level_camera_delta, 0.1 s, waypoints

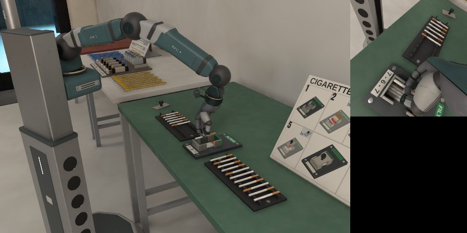R 71 552 1107, -3 88 -48, -36 44 82, 0, tips 18 37 106, 19 53 108, 6 44 69. Base. Camera 590, -2 38 92, 100 6 0

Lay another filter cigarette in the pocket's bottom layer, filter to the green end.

R499508499499501501500t500501499i499499500m500500501 B500500500
